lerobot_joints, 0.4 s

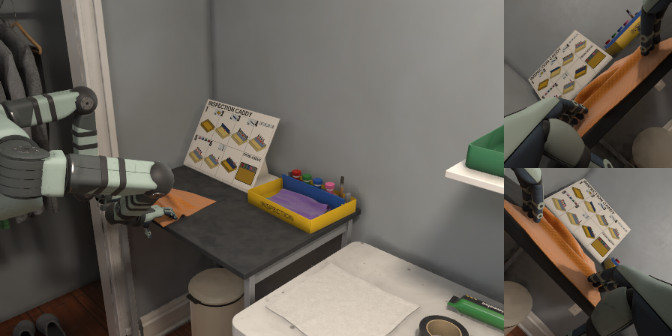R joints 77 13 50 100 -6 75 -55, 501 17 -10, 42 13 -90, 90 6 43, 81, tips 12 -10 103, 18 89 104, 3 91 105, -11 90 102. L joints 101 -2 1 113 -1 75 4, 498 174 -9, 44 -9 -89, -90 -5 -43, 81, tips 13 11 103, 18 -89 104, 3 -90 105, -11 -90 103. Torso joints 780. Base. Camera -157 -1226 757, 60 70 -38, 76 -65 0
{"right_j1.pos": 77.2, "right_j2.pos": 12.6, "right_j3.pos": 50.4, "right_j4.pos": 100.0, "right_j5.pos": -5.8, "right_j6.pos": 74.6, "right_j7.pos": -55.4, "right_grip.pos": 100, "right_thumb_x.pos": 12.2, "right_thumb_y.pos": -10.3, "right_thumb_z.pos": 102.9, "right_index_x.pos": 17.7, "right_index_y.pos": 89.0, "right_index_z.pos": 104.3, "right_middle_x.pos": 3.3, "right_middle_y.pos": 90.7, "right_middle_z.pos": 104.6, "right_ring_x.pos": -10.6, "right_ring_y.pos": 90.1, "right_ring_z.pos": 102.1, "left_j1.pos": 100.8, "left_j2.pos": -1.6, "left_j3.pos": 1.4, "left_j4.pos": 113.0, "left_j5.pos": -1.5, "left_j6.pos": 75.4, "left_j7.pos": 4.1, "left_grip.pos": 100, "left_thumb_x.pos": 12.5, "left_thumb_y.pos": 10.6, "left_thumb_z.pos": 103.2, "left_index_x.pos": 18.0, "left_index_y.pos": -89.3, "left_index_z.pos": 103.8, "left_middle_x.pos": 3.4, "left_middle_y.pos": -90.1, "left_middle_z.pos": 105.4, "left_ring_x.pos": -10.7, "left_ring_y.pos": -90.3, "left_ring_z.pos": 102.6, "t1.pos": 780.2, "forward.pos": 0.0, "left.pos": 0.0, "turn_left.pos": 0.0}

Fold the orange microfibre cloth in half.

{"right_j1.pos": 76.9, "right_j2.pos": 12.6, "right_j3.pos": 50.5, "right_j4.pos": 99.6, "right_j5.pos": -5.7, "right_j6.pos": 74.1, "right_j7.pos": -55.4, "right_grip.pos": 100, "right_thumb_x.pos": 12.2, "right_thumb_y.pos": -10.3, "right_thumb_z.pos": 102.9, "right_index_x.pos": 17.6, "right_index_y.pos": 88.7, "right_index_z.pos": 104.4, "right_middle_x.pos": 3.3, "right_middle_y.pos": 89.4, "right_middle_z.pos": 105.4, "right_ring_x.pos": -10.6, "right_ring_y.pos": 89.7, "right_ring_z.pos": 102.3, "left_j1.pos": 100.3, "left_j2.pos": -1.5, "left_j3.pos": 1.5, "left_j4.pos": 112.7, "left_j5.pos": -1.4, "left_j6.pos": 75.5, "left_j7.pos": 4.0, "left_grip.pos": 100, "left_thumb_x.pos": 12.6, "left_thumb_y.pos": 10.3, "left_thumb_z.pos": 102.8, "left_index_x.pos": 17.9, "left_index_y.pos": -89.3, "left_index_z.pos": 103.8, "left_middle_x.pos": 3.4, "left_middle_y.pos": -89.9, "left_middle_z.pos": 105.5, "left_ring_x.pos": -10.6, "left_ring_y.pos": -90.2, "left_ring_z.pos": 102.6, "t1.pos": 780.1, "forward.pos": -0.1, "left.pos": 0.0, "turn_left.pos": 0.0}
